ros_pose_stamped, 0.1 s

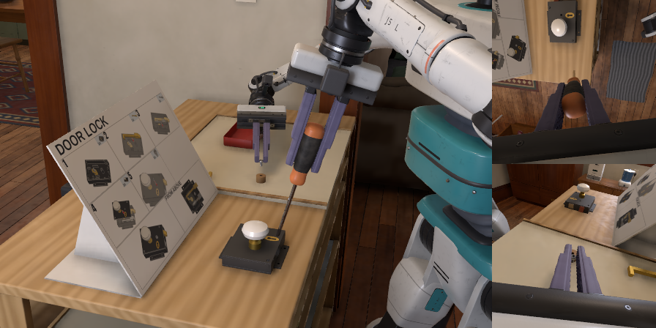R 377 -361 62, 19 89 -41, 98 -21 0, 9. L 425 131 266, 23 -7 -97, -93 29 -24, 29. Base. Camera 674 896 610, -18 -90 -40, -98 19 2
right_pose: {position: {x: 0.3767, y: -0.3606, z: 0.0616}, orientation: {x: -0.651, y: -0.529, z: -0.423, w: 0.343}}
right_gripper: {position: 0.0095}
left_pose: {position: {x: 0.4249, y: 0.1307, z: 0.2659}, orientation: {x: -0.589, y: 0.798, z: -0.098, w: 0.074}}
left_gripper: {position: 0.0288}
base: {forward: 0.0000, left: 0.0000, turn_left: 0.000}

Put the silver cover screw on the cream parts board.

right_pose: {position: {x: 0.3810, y: -0.3406, z: 0.0577}, orientation: {x: -0.651, y: -0.529, z: -0.423, w: 0.342}}
right_gripper: {position: 0.0001}
left_pose: {position: {x: 0.4251, y: 0.1305, z: 0.2663}, orientation: {x: -0.589, y: 0.798, z: -0.098, w: 0.075}}
left_gripper: {position: 0.0014}
